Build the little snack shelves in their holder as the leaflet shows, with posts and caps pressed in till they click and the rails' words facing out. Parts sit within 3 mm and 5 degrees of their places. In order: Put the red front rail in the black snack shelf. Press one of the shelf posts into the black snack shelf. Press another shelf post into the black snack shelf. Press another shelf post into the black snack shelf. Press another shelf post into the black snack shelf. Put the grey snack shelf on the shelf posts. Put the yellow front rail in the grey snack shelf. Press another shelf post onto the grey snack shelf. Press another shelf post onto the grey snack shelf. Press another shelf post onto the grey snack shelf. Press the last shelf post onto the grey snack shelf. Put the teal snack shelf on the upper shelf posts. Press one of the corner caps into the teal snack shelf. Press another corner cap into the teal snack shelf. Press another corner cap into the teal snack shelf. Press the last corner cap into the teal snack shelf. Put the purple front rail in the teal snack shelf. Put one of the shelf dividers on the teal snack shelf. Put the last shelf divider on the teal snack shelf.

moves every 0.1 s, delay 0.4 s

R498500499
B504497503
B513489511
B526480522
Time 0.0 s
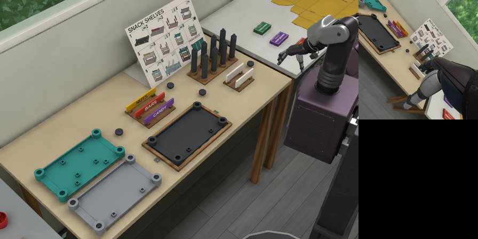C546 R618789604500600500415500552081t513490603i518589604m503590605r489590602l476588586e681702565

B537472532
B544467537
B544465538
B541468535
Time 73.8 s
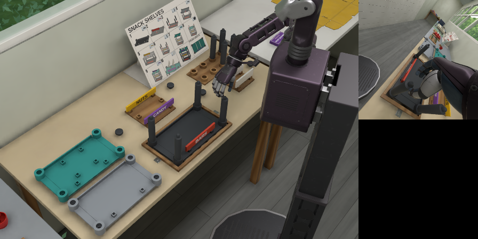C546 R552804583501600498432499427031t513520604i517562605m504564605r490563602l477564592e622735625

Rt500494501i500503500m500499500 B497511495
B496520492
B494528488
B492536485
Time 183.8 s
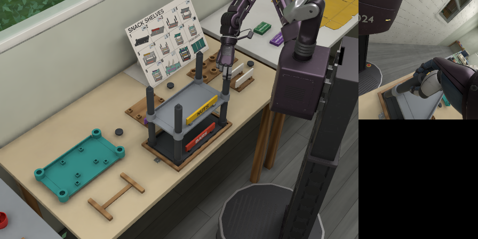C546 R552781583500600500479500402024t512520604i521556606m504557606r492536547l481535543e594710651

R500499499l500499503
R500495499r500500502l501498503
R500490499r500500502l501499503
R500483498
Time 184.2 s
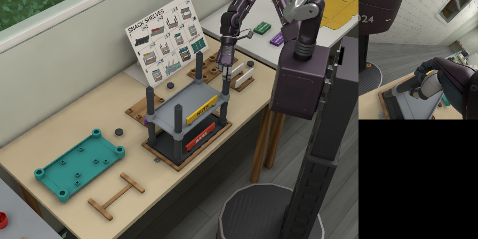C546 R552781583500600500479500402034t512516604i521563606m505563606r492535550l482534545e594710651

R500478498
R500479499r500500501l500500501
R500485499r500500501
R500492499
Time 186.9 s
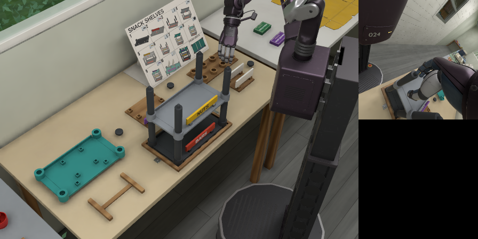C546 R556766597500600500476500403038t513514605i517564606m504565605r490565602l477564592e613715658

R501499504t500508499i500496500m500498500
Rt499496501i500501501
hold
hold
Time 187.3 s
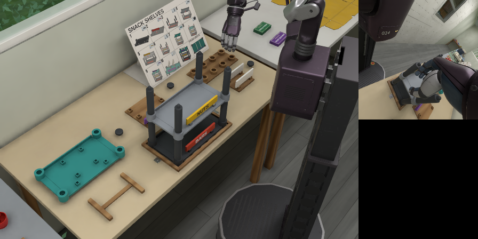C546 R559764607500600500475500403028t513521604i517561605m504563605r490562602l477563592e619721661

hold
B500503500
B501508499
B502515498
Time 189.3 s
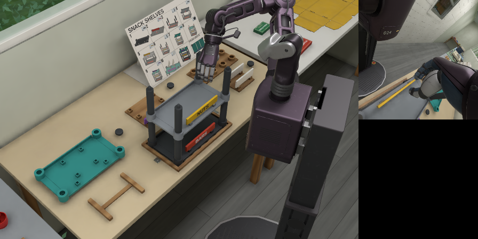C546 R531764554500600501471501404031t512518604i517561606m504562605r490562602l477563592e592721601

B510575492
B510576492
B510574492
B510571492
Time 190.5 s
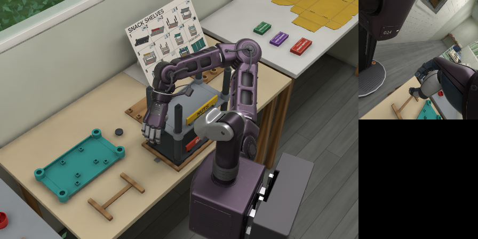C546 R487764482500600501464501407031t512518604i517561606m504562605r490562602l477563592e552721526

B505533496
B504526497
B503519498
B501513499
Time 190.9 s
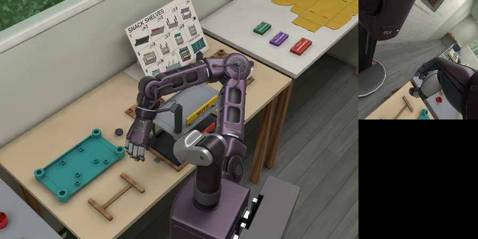C546 R477764466500600501463501407031t512518604i517561606m504562605r490562602l477563592e543721510

B501507499
hold
hold
hold
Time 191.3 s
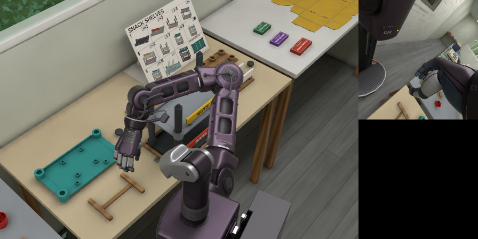C546 R471764458501600501462501407031t512518604i517561606m504562605r490562602l477563592e539721503

hold
hold
hold
R499500499500500501500
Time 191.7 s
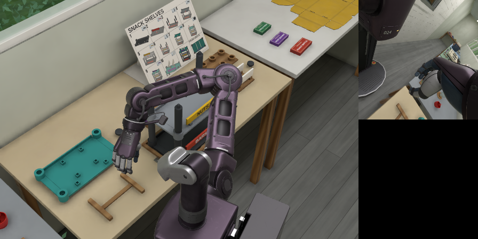C546 R471764458500600500462501407031t512518604i517561606m504562605r490562602l477563592e538721502

R499499500498500503500
R497498500497499505500e507503500
R495497500495499508500e511503500
R493497501494499511500e512503499
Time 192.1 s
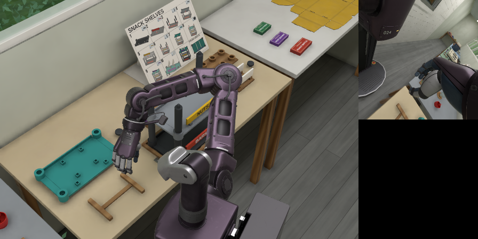C546 R470764458500600501462501407031t512518604i517561606m504562605r490562602l477563592e538721502

R492496502492499515500e516508500
R490494505492500519500e518511500
R487492507492501522500e521514501
R484491510492503525500e520515500
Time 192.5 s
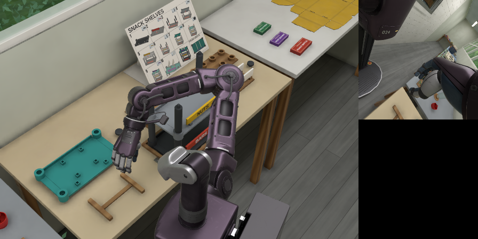C546 R469763458492600496463493407031t512518604i517561606m504562605r490562602l477563592e542722502

R482491514492505528500e521519500
R480491519494508530500e521523501
R479492524496511531500e519526501
R478494528498514531500e517528501
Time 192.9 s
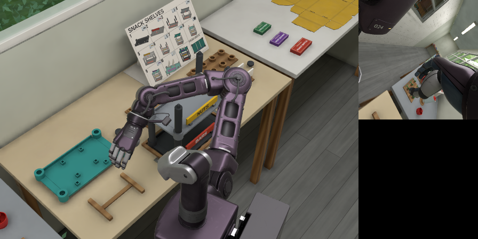C546 R464760460467593485468474409031t512518604i517561606m504562605r490562602l477563592e549726502

R478497533501517529500e514532502
R479503536503520526500e510533502
R479511537506523521500e505536503
R479521536508524516500e500535504
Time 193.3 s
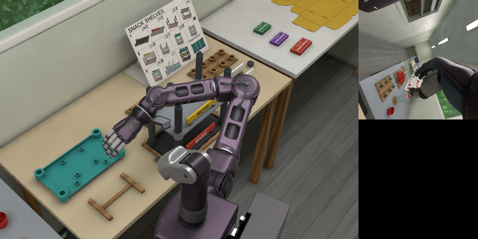C546 R455756468431571484472454416031t512518604i517561606m504562605r490562602l477563592e556736502

R479529532511523509500
R479540526514521502500
R480548517516518495500
R481553506519513489500e478527506
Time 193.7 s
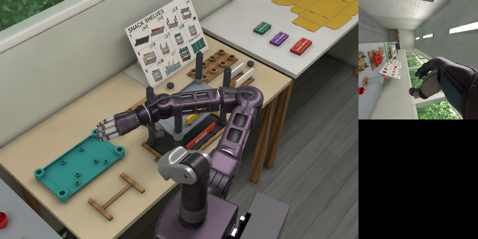C546 R447758484411544509466447422031t512518604i517561606m504562605r490562602l477563592e558749503

R484558495522507482500e474523506
R489562486524500477500
R494560479527494475500
R499559474528488473500e468509505
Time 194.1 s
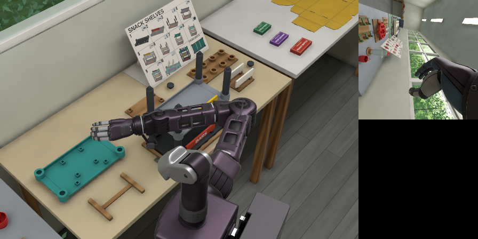C546 R439774494416538539447461425031t512518604i517561606m504562605r490562602l477563592e552761506

R505554471529482472500e468503505
R510548472529477472500e467498504
R515543474528474472500e469494504
R519538479527472472500e470492503
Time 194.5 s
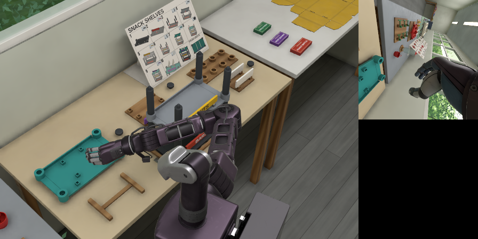C546 R436798489428546553443505418031t512518604i517561606m504562605r490562602l477563592e540768507

R523532484526471473500e472492501
R525527488523471475500e475488501
R524521493520473477500e479488501
R523516497517475479500e481487500
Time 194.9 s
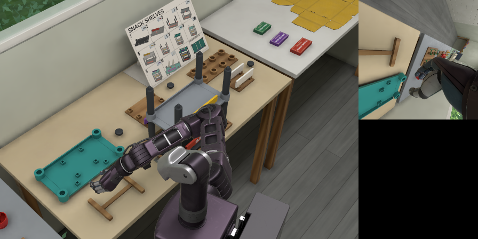C546 R440817479431552550480553417031t512518604i517561606m504562605r490562602l477563592e527767509

R522512500515478480500e482488499
R519508501512482483500e486491499
R515506502510485486500e488492499
R511504502507489490500e493493500
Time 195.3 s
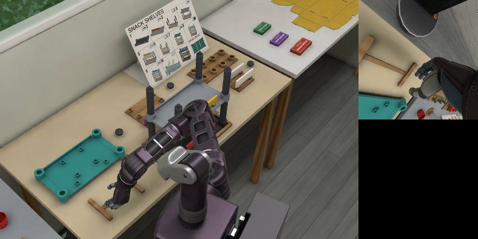C546 R450827475431561540530574440031t512518604i517561606m504562605r490562602l477563592e518762509

R507502501504493494500
R504501500
hold
hold
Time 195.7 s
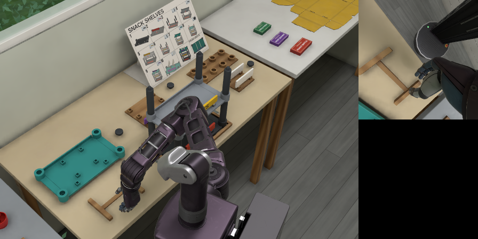C546 R457831476436569534558572462031t512518604i517561606m504562605r490562602l477563592e514759509

hold
R496499504
R492499511
R486500521
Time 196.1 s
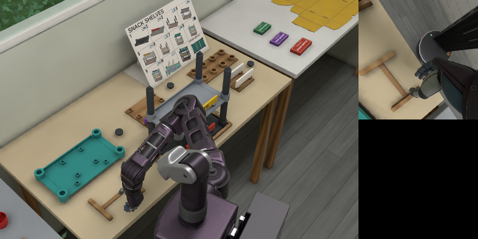C546 R459831476437571533562571466031t512518604i517561606m504562605r490562602l477563592e514759509

R480500530
R475501538501500500500
R472501543
R471502543
R472502542
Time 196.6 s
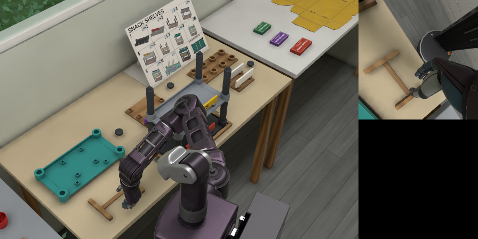C546 R455831482438571533562571466031t512518604i517561606m504562605r490562602l477563592e514758509

R476502535
R482501527
R489501517
R494501510
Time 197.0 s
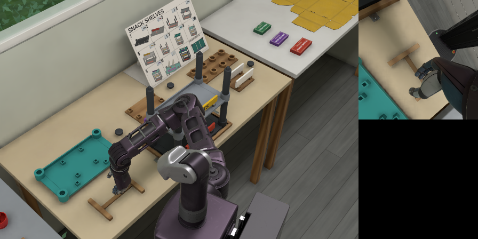C546 R444832499438571534562571466031t512518604i517561606m504562605r490562602l477563592e511757508

R497501504
R498500501
R499500500500500499500
R499500500e496497499
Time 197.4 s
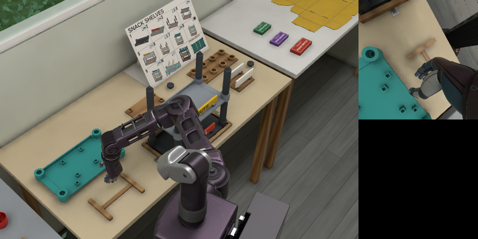C546 R437833509438571533562571466031t512518604i517561606m504562605r490562602l477563592e508758507

hold
hold
hold
hold
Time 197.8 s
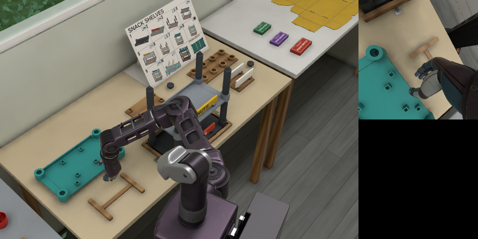C546 R437833510438571533563570466031t512518604i517561606m504562605r490562602l477563592e506758507

hold
hold
R501498499
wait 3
R498503501
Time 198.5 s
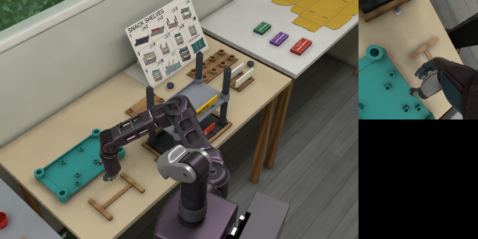C546 R436834510438571533563570466031t512518604i517561606m504562605r490562602l477563592e506758507

R495508503500499499500
R491516505499498497500
R487521507498496495500
R487522508497497496500
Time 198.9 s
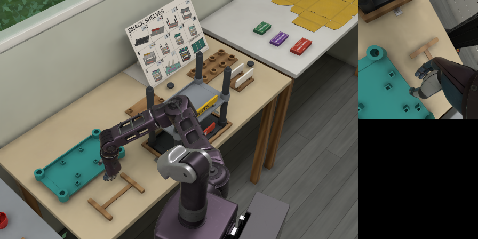C546 R436834511438571534563570466031t512518604i517561606m504562605r490562602l477563592e506758507

R490520507498497497500
R494516504
R497512501500499499500
R499507499
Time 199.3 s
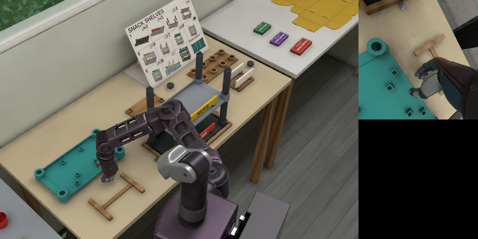C546 R432841513441575529568566467031t512518604i517561606m504562605r490562602l477563592e499762504

R501503499
hold
Rm499503501
Rm499504502
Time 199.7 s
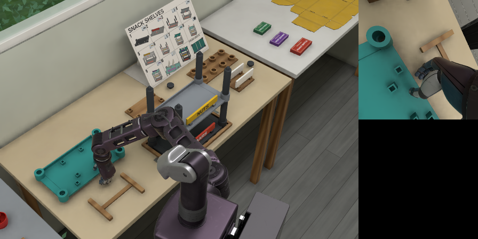C546 R430846515442576527569564467030t512518604i517561606m504559604r490562602l477563592e496766502

R498500501i501502499
R494499504m500505502
R490498507i500501500
R489499509
R492499507502501501500
R496498503504502502500i500499500
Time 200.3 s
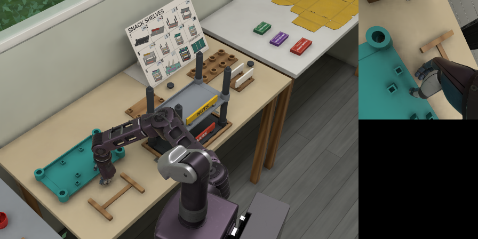C546 R430846515442577527569564467030t512518604i518561605m503560605r490562602l477563592e495766502

R499496499508503503500
R501494498511505505500m500501500
R501494496513508505500e501489503
R501494496511513505500i500497500m500499499
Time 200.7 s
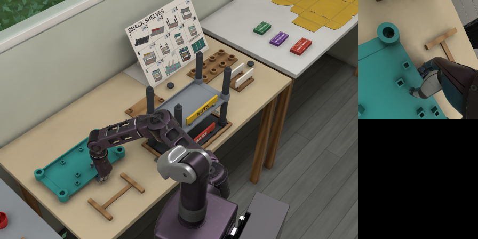C546 R427846518442576528569565467032t512518604i518562605m503562606r490562602l477563592e492767500

R500495496510516505500m500498499
R500496497509518505500i500496499
R500497497508519505500
R500497498508520505500i500496499
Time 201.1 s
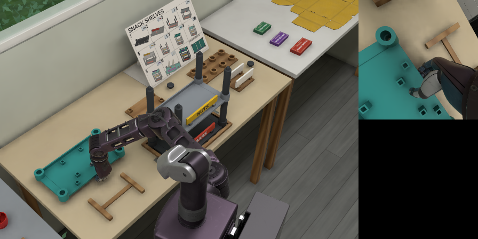C546 R427844518441568544562573472033t512517604i518563606m503563606r490562602l477563592e493764501

R500497498508519505500
R500497497508519505500
R500498498508519505500i499496500
R499498498507517504500
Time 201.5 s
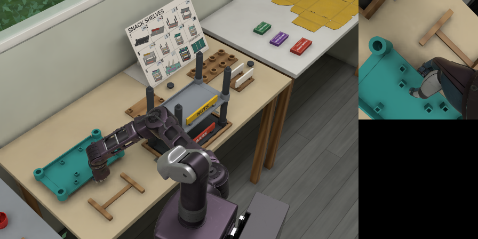C546 R427842518450557565549580467032t512517604i518562605m503561605r490562602l477563592e490764500

R499497499506514504500
R500497498504510503500
R501498499502506503500
R501499499500502504500
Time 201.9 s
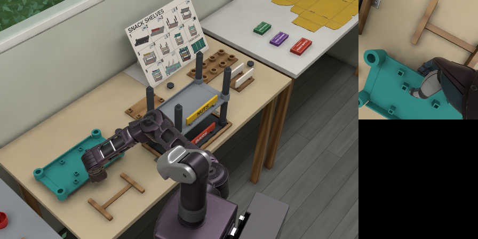C546 R427842519465547581535587465031t512517604i517561605m503561605r490562602l477563592e486766497

R502500500498499507500i501498499
R503501501496497511500
R504502502495495513500l500499500
R503501502495493514500i500501500
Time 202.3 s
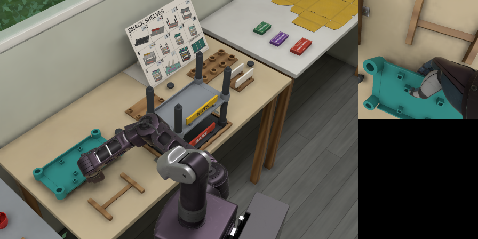C546 R427841519473541587527590465031t512517604i517560606m503561605r490562602l477564592e485767496

R502500501497489512500i500502501
R501498501501484508500e520495510
R500497502504481505500i500501500l500498500
R498496503505480504500
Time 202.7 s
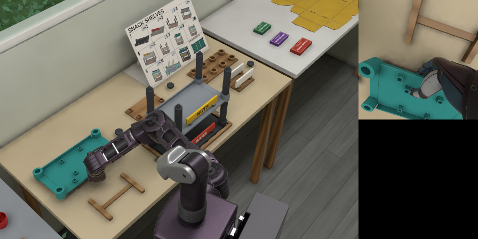C546 R428842519463541583516591462030t512517604i518558605m503561605r490562602l477564592e493767501

R499497503505480504500t500505500i500495500m500495500r500494500l500499500
R499496502506481504500i500496500
R500497500509486504500i500496500m500495500r500499500l501500500
R500496498514493506500t501502500i500499500m500499500r500498499l500499500
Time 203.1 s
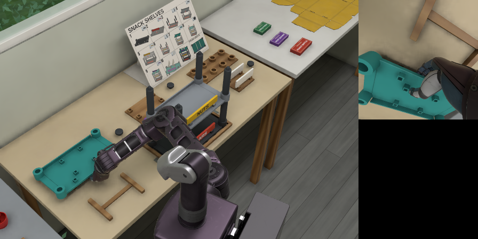C546 R427841520442535574514593466031t512517604i518560605m503561605r490562602l477564592e500765504

R500496497516498508500t501510498i500495499m500498499r500497499
R500496498516500510500t502521492i499488496m500494497r500496499
R500497498512500510500t504530486i499482494m500491496r500495499l500498500
R500498498508500508500t503522488i499484494r500496499
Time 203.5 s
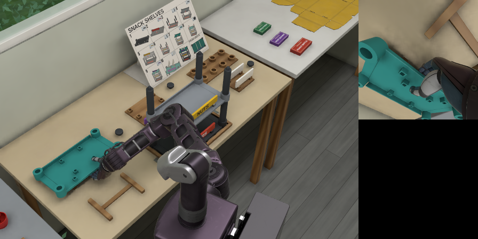C546 R426840521426525562515597479023t512522604i518557605m503558606r490559603l477564592e505767505

R500498498505500505500t503519491i500483494m500492498r500497499l500498500
Ri500482494r500497499l500498500
Rt503520490m501491498l500498500
Rt502523488i498481493m501491497l500498500
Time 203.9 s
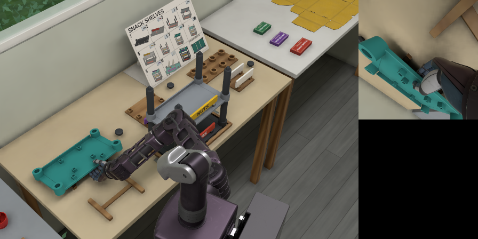C546 R426839521424504565503600497006t514536600i517554604m503554604r490555602l477562592e506773505

Rt502524487m501491497r500499500l500498500
hold
R501498499
Rt502522488m500491497l500498500
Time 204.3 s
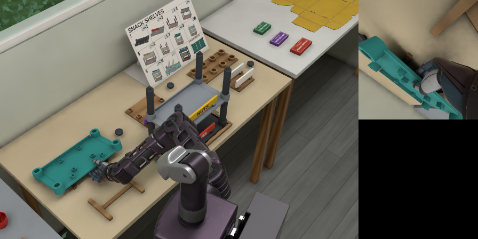C546 R425839520424500565500600500006t514534602i519553605m504553604r490553601l477560592e506774504

R501497499501500502500
R501496498503500504500t502520489i499483493m500492497
R502494497505500507500t502519490i500483494r500499500l500498500
R503492497508500509500i500484494
R504490496510500511500
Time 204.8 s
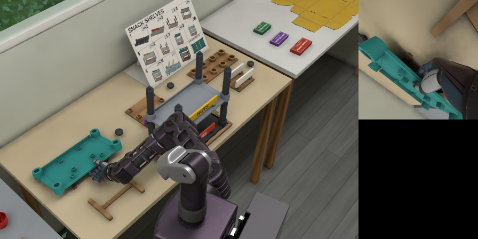C546 R425838521424499565500600501006t514535602i517553605m504553605r489553601l477557592e506774504

R505488496512500513500t502520490i499486495m500493498r500498500l500498500
R506486494513500515500t503520491i499487496
R507483492512500515500t504521489
R508483491511500514500
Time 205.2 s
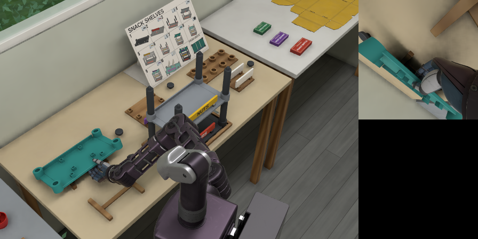C546 R426836520424486564490599509008t513532603i518552605m504554605r489553601l477555592e508777504

R507484492510500512500t504520490l500499500
R506489494507500509500
R503492496505500506500
R502495497503500504500
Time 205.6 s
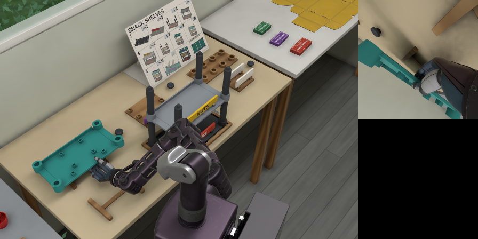C546 R429830518429464560472593524008t513532603i517552605m504554605r489553602l477554592e511781503

Ri500489496m500493498l500499500
hold
hold
R500493499l500499500
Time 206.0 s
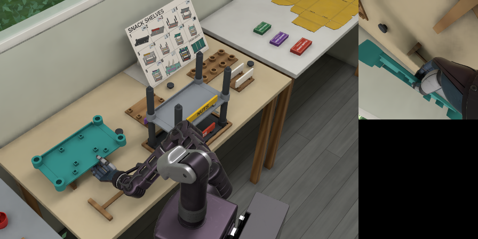C546 R431827516432454557465589530008t513532603i517552605m504554605r489553602l477553592e512782503

R501488499
R501479500501500502500t503521489i499488496l500499500e504489505
R502473500e506485507
R503464500e511480509
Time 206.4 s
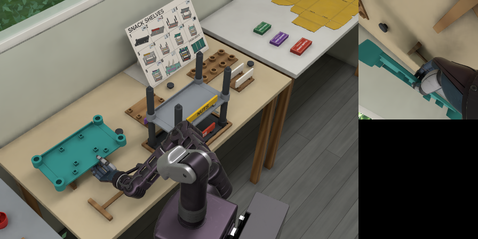C546 R431826516432454557465589530009t513532603i518552605m504554605r489553602l477552592e512782503

R505458501t504522489l500499500
R507453502501500502500
R508453504
R511453505
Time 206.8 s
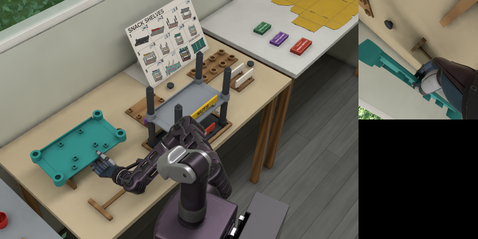C546 R431817516432454557465589530009t513532603i518552605m504554605r489553602l477551592e514777505

R513454507
R516455508
R518456509
R521457510
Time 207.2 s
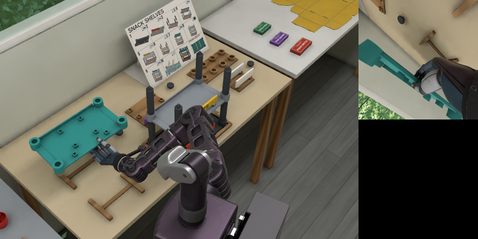C546 R434800518432453557465589530009t513532603i518552605m504554605r489553602l477550592e523768509

R523459511500499502500
R526461513
R528464514
R530466515
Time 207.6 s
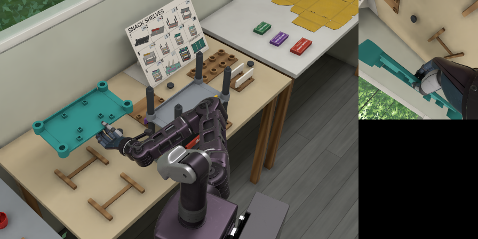C546 R441783522432453557465589530009t513532603i518552605m504554605r489553602l477550592e535760509

R531468516
R534471517
R535474517500500502500
R537477517500499502500e541501476
